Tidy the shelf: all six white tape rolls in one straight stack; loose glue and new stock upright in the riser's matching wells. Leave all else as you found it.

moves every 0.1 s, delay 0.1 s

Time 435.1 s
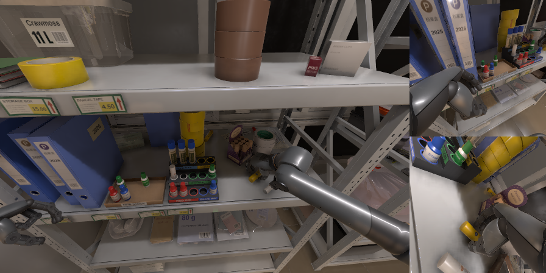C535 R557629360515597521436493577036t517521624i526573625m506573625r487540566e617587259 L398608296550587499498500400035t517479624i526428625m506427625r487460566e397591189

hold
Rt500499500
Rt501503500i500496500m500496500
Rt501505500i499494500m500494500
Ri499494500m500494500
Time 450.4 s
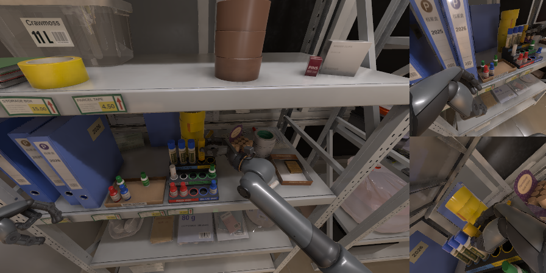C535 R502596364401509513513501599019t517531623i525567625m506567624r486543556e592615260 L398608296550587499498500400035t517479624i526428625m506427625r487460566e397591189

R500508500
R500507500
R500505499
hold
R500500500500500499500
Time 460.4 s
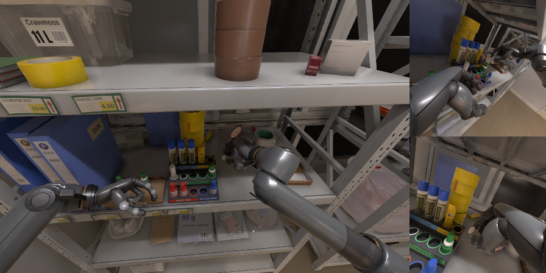C535 R523599354464587533496463593014t517533622i525564624m506563624r486543556e605603261 L458608313581550469464501407035t517479624i526428625m506427625r487460566e389602220

R472483486502510516500
R473485485502510516500
R475488486502510516500t503512497i499492498
R476490487502510516500e471518495
R477494489501509516500
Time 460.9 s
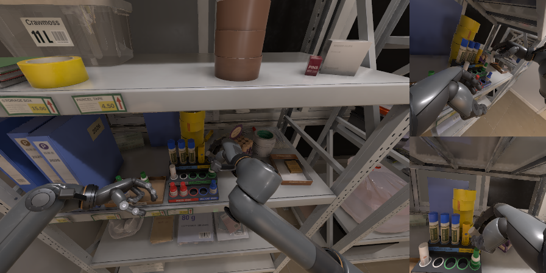C535 R508591347447572545526463589014t518533622i525564625m506563624r486543556e589616261 L458608313581550469464501407035t517479624i526428625m506427625r487460566e389602220

R477498492501509516500
R478502495501509516500
R479505498501509516500
R480508500500509516500e474511489
R481510502500509516500e477508491
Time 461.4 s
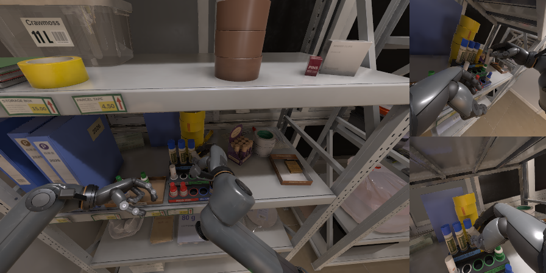C535 R495591344437554556551473582014t518533623i525564625m506562624r486543556e573624255 L458608313581550469464501407035t517479624i526428625m506427625r487460566e389602220

R482512504500509516500e485503497
R482515506500509516500e493499505
R483518507500509516500e495498508
R485520508500508515500e494498507
R490521505500506511500e499498506
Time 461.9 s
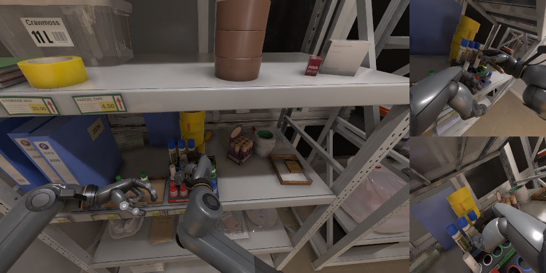C535 R485598348435535568570491571014t518533623i525564625m506562624r486543556e566626255 L458608313581550469464501407035t517479624i526428625m506427625r487460566e389602220

R495519503500504507500e501499502
R498513501500502504500e501500499
R500505500
hold
hold
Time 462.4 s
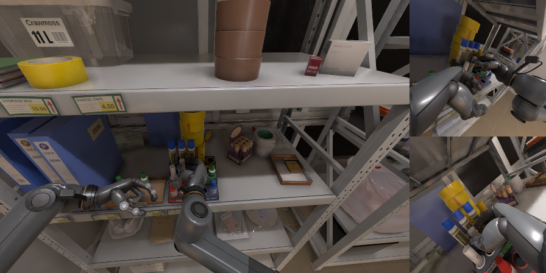C535 R483605349436528571574498567014t518533623i525564625m506562624r486543556e565626256 L458608313581550469464501407035t517479624i526428625m506427625r487460566e389602220

hold
R500500499497500500500
R500499498495500500500
R500500498
R500502499
R501505500
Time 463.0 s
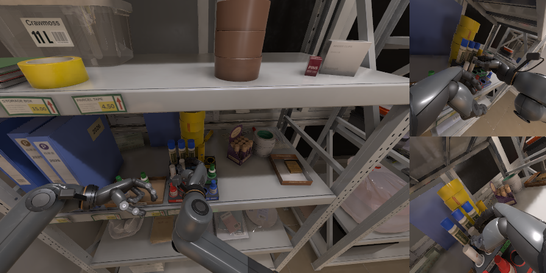C535 R483605348436531570574500568014t518533623i525564625m506562624r486543556e564626256 L458608313581550469464501407035t517479624i526428625m506427625r487460566e389602220

R501507500
R500508500
R500508500
R500508499
R500508499
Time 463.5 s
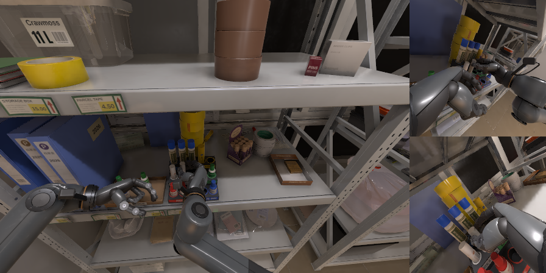C535 R483609348436531570574501567014t518533623i525564625m506562624r486543556e565626254 L458608313581550469464501407035t517479624i526428625m506427625r487460566e389602220

R500505500
hold
Rt501512496i499491497m500496499
hold
Rt500509497i499493498m500497499 L497500499
Rt500503499i500498499m500499499 L484498495500500501500
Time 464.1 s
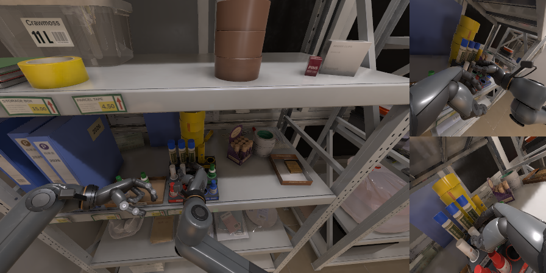C535 R483611348436531570574500567013t518533623i525564625m506562624r486543556e565627254 L458608313581550469464501407035t517479624i526428625m506427625r487460566e389602220

Rt501500500i500501500m500501500 L469497491500500502500
Rt501499500i500502500m500502500 L457497487501500502500
Rt500498500i500502500m500502500 L451497485501500502500
Rt500498500i500502500m500503500 L448498485501500505500
R501500499t500497500i500503500m500503500 L448499486502501508500
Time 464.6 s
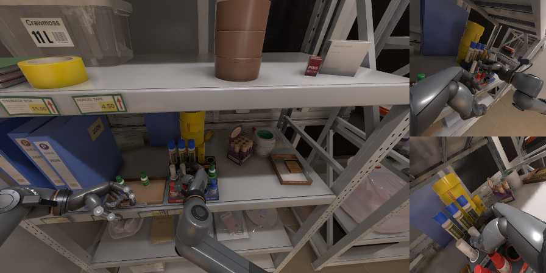C535 R483611348436531570574500568018t518531623i525566625m506564624r486543556e565626254 L441607308579553470465501406035t517479624i526428625m506427625r487460566e390600212

R506498494t499496500m500503500r500499503 L449500486503502509500
R510494488t499495500m500503500r500499505 L450501486504502510500
R508489482499497497500t499495501i500502500m500503501r500499505e512500495 L450501485503501509500e496490492
R503484478497494493500r500499505e510499500 L450501485502500507500e496490494
R491483479496491490500i500501500r500499505e501498507 L457501487502500505500e497493497
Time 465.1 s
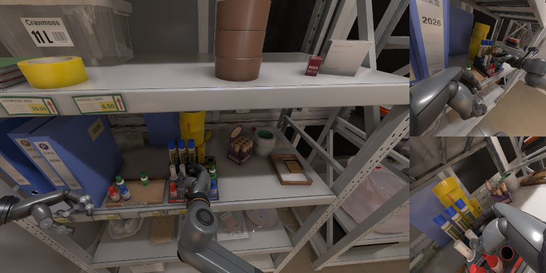C535 R486608343435533569573500569027t517525623i526570625m506569624r487542560e569627251 L413608301570566473464500407035t517479624i526428625m506427625r487460566e389596207

R479485483495490488500m500501500r500499505e490496516 L466501490502500504500
R472488487495489487500r500499503e486492526 L481501495
R469490489494488487500e489486537 L494501499
R469494490494488487500e493479544 L500500500
R471497490494488487500e493474545
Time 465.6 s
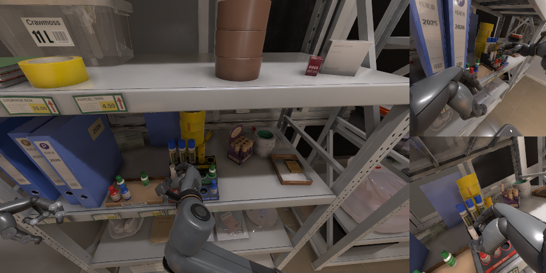C535 R475602334433553552557493582031t517523624i526571625m506570625r487540566e566623262 L398608297566571475464501407035t517479624i526428625m506427625r487460566e389593205

R472501491494489486500e490475538
R471503492495489486500e483481527
R469505494495488487500e478486519
R469507496494488487500e475487515
R469507500494489487500e473485515
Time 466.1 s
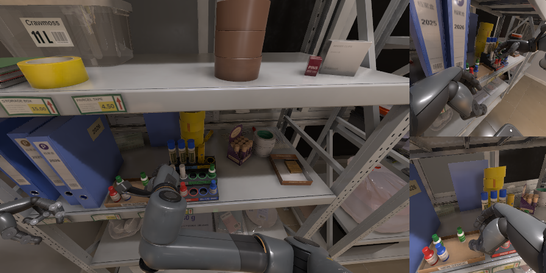C535 R459603329440573531536490593031t517523624i526571625m506570625r487540566e558612280 L398608296566571475464501407035t517479624i526428625m506427625r487460566e388593205

R469507504495489487500e472482515
R468505509495489487500e470479515
R467503512495489487500e471471519
R469501513495489487500e474464522
R474500514495489487500e478461520
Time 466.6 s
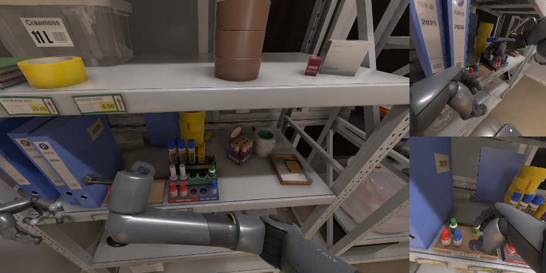C535 R442607331456589512514494599031t517523624i526571625m506570625r487540566e543601289 L398608296566571475464501407035t517479624i526428625m506427625r487460566e388593205

R482499511495490488500e483463517
R489498507496492491500e489469513
R495498504498495495500e496479509
R499499502499498498500e500487506
hold
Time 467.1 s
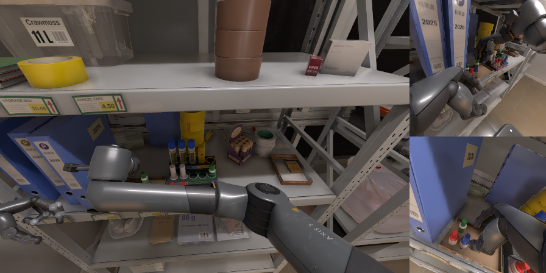C535 R433607335473596498497501600031t517523624i526571625m506570625r487540566e534583297 L398608296566571475464501407035t517479624i526428625m506427625r487460566e389593205

hold
hold
R493506499e497494501
R488514498e494489502
R491517499e497489503
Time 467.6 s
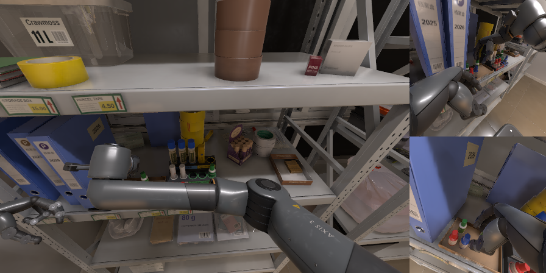C535 R432608335473596498497502600031t517523624i526571625m506570625r487540566e534581298 L398608296566571475464501407035t517479624i526428625m506427625r487460566e388593205

R496516500e501491504
R500512501e503492504
R501509500e502496502
Re502498501
hold
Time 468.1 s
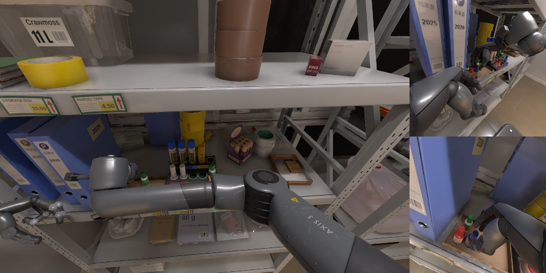C535 R429615335473596498497501600031t517523624i526571625m506570625r487540566e534577299 L398608296566571475464501407035t517479624i526428625m506427625r487460566e388593205

R500500500
Rt500504500i500497500m500497500
Rt500506500i500495500m500495500
Rt500506500i500495500m500495500
Rt500505500i500495500m500495500
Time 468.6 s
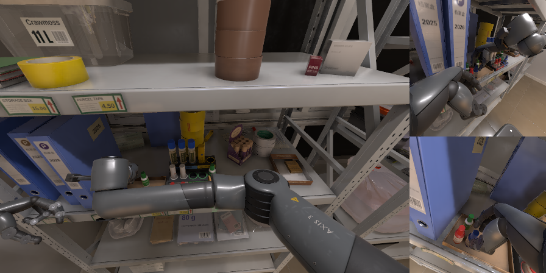C535 R430616335473596498497501600025t517526624i525568625m506568625r487540566e534576299 L398608296566571475464501407035t517479624i526428625m506427625r487460566e389593205

Rt500505500i500495500m500495500
Rt500505500i500495500m500495500
Rt500505500i499495500m500495500
Rt500500499i500499500m500495500
Rm500495500
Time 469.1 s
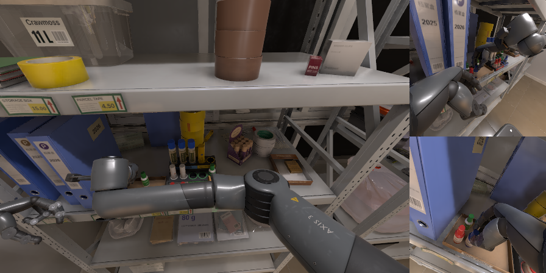C535 R430616335473596498497501600012t517533624i525562625m506560625r487540566e534576299 L398608296566571475464501407035t517479624i526428625m506427625r487460566e388593205

Rm500495500
Rm500494500
Rt500504499i500497499m500499499
Rt501510498i500495499m500498498r500500498
Rt501515496i499493498m500496497r500500497
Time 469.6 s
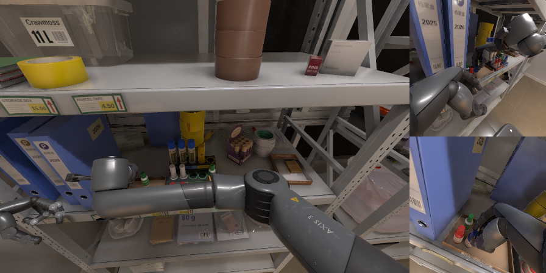C535 R430616335473596498497501600010t517531623i525561625m506555625r487540566e534576299 L398608296566571475464501407035t517479624i526428625m506427625r487460566e388593205

R500499500t501511497m500496498
R500494500r500500497e501494502
R500489500r500500497e501488504
R501486500e501483505
R501486499i499492497r500500497e501486504
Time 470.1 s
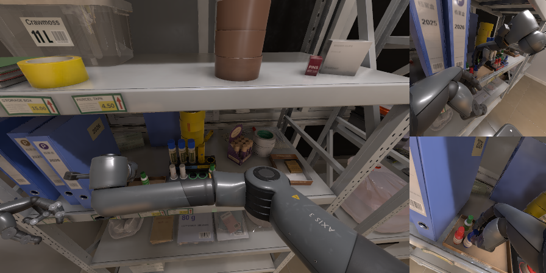C535 R430613335473596498497501600007t517534623i525561625m506554624r487540562e534574300 L398608296566571475464501407035t517479624i526428625m506427625r487460566e388593205

R500490500
R500496500
Rr500501498
hold
R502499500
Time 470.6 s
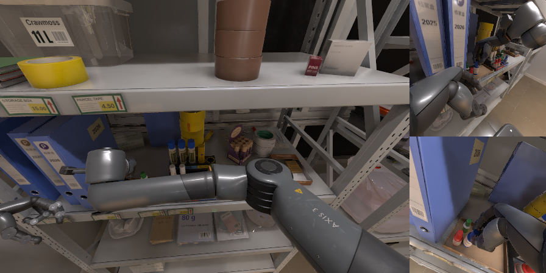C535 R430609335473596498497501600007t517534623i525561625m506554624r487541559e534570301 L398608296566571475464501407035t517479624i526428625m506427625r487460566e389593205

R511493497498499499500r500501499
R523488495496499498500
R537490492494499498500t501511497r500501499
R547495490492499497500t502512497i499491498m500496498r500501499e541505506 L501499500
R552497489492498496500t502514496i499491497m500495498e545504504
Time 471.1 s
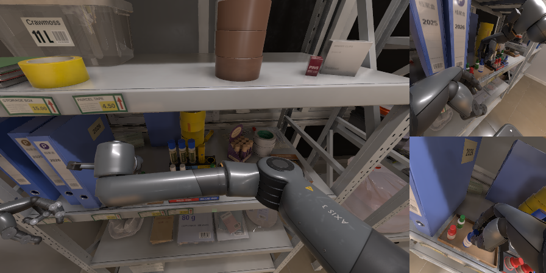C535 R439606333475597493496506600007t517534623i525561625m506554624r487542557e543571303 L398608296566571475464501407035t517479624i526428625m506427625r487460566e389593205

R552498488493496496500i499490497e545502502
R551498489495494495500i499489496
R551496490496492495500m500497498
R552495493498490496500
R554496498501490498500
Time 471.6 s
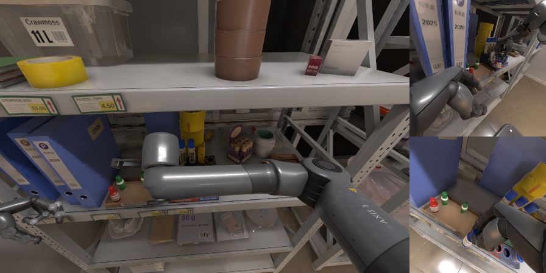C535 R466604327483597481488517598006t517535623i525561625m506552624r486543556e567572303 L398608296566571475464501407035t517479624i526428625m506427625r487460566e388593205

R553497506505491500500
R551499514507492502500e556499475
R547503522509494505500
R541506525510496506500
R528511520508498505500t502514495m500499499
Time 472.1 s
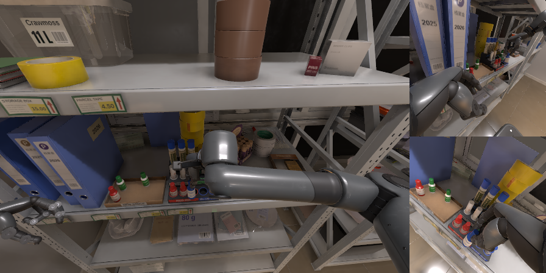C535 R494604332483598489473506596006t517535623i525561625m506552623r486543556e596573292 L398608297566571475464501407035t517479624i526428625m506427625r487460566e388593205

R515514513505499504500
R506511506
R502504502501500501500t501508498i499491497m500500501
hold
R500500500i499490497
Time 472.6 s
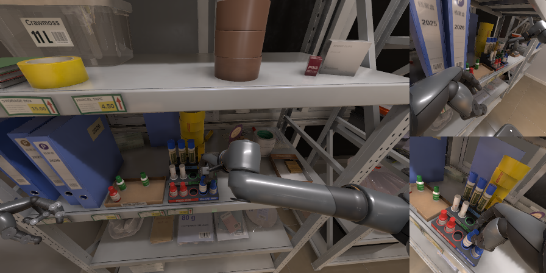C535 R502609338477597497470496595006t517535623i525561625m506553623r486543556e605577283 L398608296566571475464501407035t517479624i526428625m506427625r487460566e388593205

Rt502509497i499491497
hold
R500500500500500499500
R500501500502500497500
R499502500503500496500
